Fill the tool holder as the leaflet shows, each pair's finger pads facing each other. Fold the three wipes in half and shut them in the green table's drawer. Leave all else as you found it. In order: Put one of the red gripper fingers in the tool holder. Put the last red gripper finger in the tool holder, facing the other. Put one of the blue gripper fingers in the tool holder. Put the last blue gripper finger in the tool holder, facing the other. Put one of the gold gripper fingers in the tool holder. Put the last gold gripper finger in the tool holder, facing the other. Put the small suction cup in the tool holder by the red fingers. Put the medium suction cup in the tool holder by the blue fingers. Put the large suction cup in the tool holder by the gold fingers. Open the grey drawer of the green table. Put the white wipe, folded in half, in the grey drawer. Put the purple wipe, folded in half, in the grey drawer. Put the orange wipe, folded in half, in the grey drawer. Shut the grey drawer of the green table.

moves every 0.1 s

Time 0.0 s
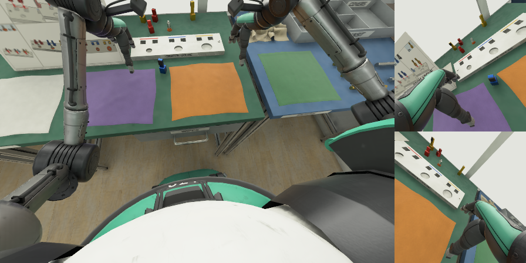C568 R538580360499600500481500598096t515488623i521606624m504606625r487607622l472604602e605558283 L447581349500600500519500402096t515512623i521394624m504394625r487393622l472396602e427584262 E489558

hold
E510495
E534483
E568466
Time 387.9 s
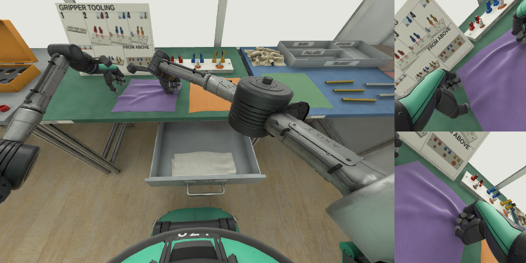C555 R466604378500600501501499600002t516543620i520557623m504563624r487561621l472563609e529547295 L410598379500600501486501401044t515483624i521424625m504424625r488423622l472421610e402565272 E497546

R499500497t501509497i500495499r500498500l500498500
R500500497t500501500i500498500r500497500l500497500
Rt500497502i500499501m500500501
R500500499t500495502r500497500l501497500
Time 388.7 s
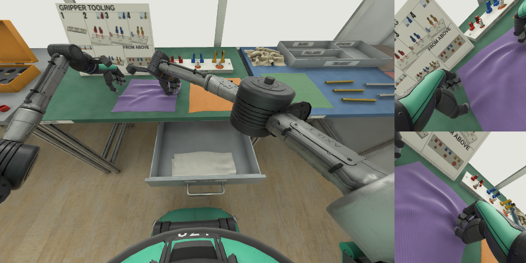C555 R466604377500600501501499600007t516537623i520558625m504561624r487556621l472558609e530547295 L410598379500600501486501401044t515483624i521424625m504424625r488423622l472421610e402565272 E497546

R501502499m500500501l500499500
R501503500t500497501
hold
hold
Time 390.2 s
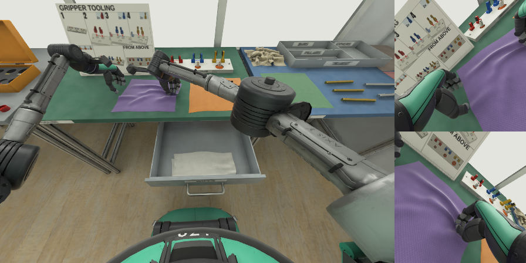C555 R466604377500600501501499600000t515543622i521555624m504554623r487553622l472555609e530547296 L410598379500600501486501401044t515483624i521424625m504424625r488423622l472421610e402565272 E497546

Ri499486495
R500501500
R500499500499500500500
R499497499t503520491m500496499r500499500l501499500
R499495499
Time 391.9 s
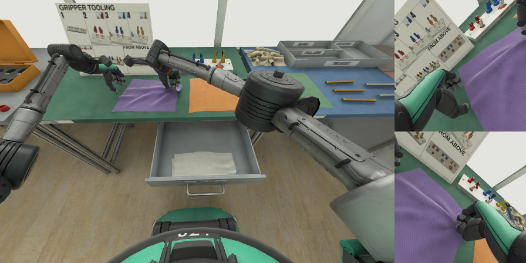C555 R467597377500600500501500600000t515544622i522554626m504553624r487549622l472551609e533545297 L410598379500600501486501401044t515483624i521424625m504424625r488423622l472421610e402565272 E497546

hold
Rt503523489m501494497l500499500
Ri497484493r500499500
hold
L501499500
R500499500500499501500e504497502 L503499500
R500499500500497502500e508498503 L505500501499498500500
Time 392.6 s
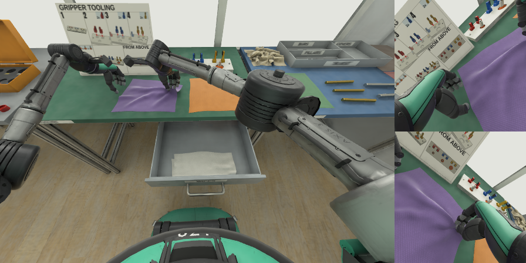C555 R467597376500600500501500600000t514544622i521554626m505553625r487548622l472550609e533544297 L410598379500600501486501401044t515483624i521424625m504424625r488423622l472421610e402565272 E497546

R501500500500495503500e511501503 L508501501498497500500
R501499500499494503500 L510500502497496500500
R501499500499493504500 L511501502497496501500
R501500500499493504500 L510501502497496501500
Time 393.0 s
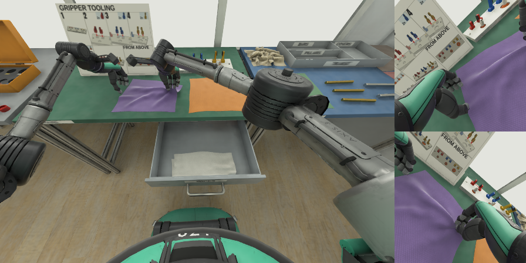C555 R467597377495600499492500600000t514544622i521554626m505553625r487548622l472550609e538545298 L414598380500600497491497400044t515483624i521424625m504424625r488423622l472421610e404564275 E497546

R501500500500494504500e513500503 L510500502498496500500
R501499500500494504500 L510501502498496500500
R501499499499493504500 L508505501498497500500
R501499500499494504500m500493497 L506508500499498500500
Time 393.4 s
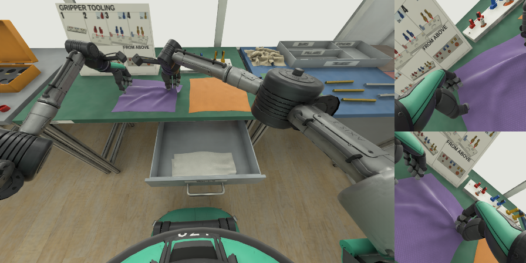C555 R467597377489599498482500598000t514544622i521554626m505553625r487548622l472550609e543545299 L418599381500600494497494400044t515483624i521424625m504424625r488423622l472421610e407564277 E497546

R500499500500495503500 L503509500
R500499500500497502500 L502507500
R500499500500498501500 L501504500
hold
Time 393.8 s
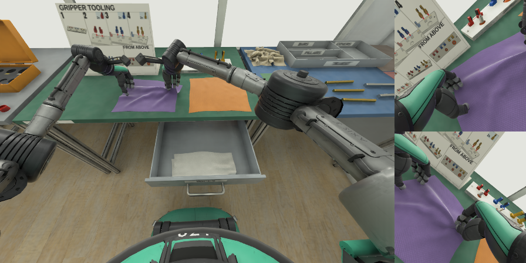C555 R467597377486599497477500597000t514544622i521554626m504553625r487548622l472550609e545546299 L419603381500600494498494400044t515483624i521424625m504424625r488423622l472421610e408565277 E497546

hold
hold
L500502500
L500504500
L500504499
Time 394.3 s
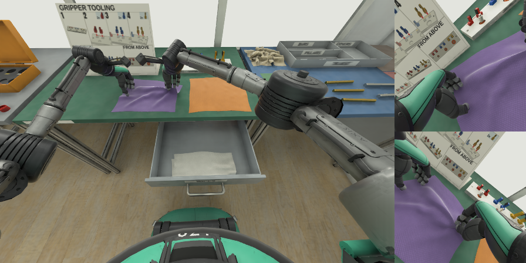C555 R467597377486599497477500597000t514544622i521554626m504553625r487548622l472550609e545546299 L419603381500600494498494400044t515483624i521424625m504424625r488423622l472421610e408565277 E497546

hold
hold
L500501500499500500500i499500500
R500500500
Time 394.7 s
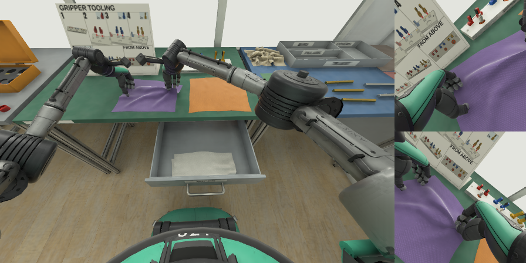C555 R467597377486599497477500597000t514544622i521554626m504553625r487548622l472550609e545546299 L419604381500600494498494400044t515483624i521424625m504424625r488423622l472421610e408566277 E497546

hold
L500501499
L500501498i500500501m501500501
L500501497
L500501496
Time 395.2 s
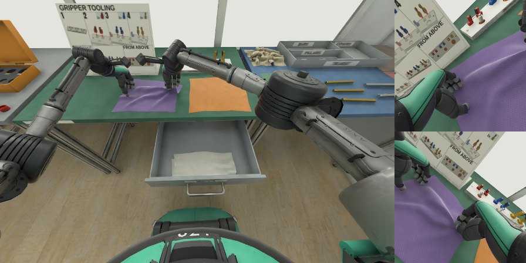C555 R467597377486599497477500597000t514544622i521554626m504553625r487548622l472550609e545546299 L419603381500600494498494400045t515483624i521423626m504423625r488423622l472421610e408566276 E497546

L500502495i500501500
L500502494
L500502494m500503499
L500502494
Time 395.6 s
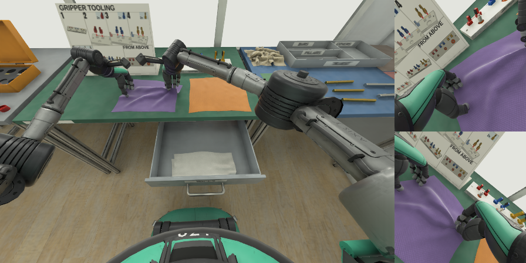C555 R467597377486599497477500597000t514544622i521554626m504553625r487548622l472550609e545546299 L419603379500600494498494400045t515483624i521424626m504421626r488423622l472421610e406567275 E497546

L500502494m500504499
L500502494i500501499
L500502494i500503499m499500500
L499502495i500504499m500499500
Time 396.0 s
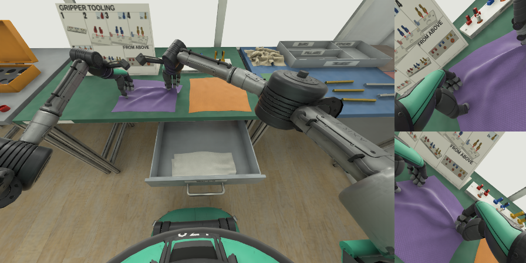C555 R467597377486599497477500597000t514544622i521554626m504553625r487548622l472550609e545546299 L419603377500600494498494400045t515483624i521421625m504425625r488423622l472421610e405568273 E497546

L499501496i500505499m500499500
hold
Li500504500
L500501499i500501500
Li500500501
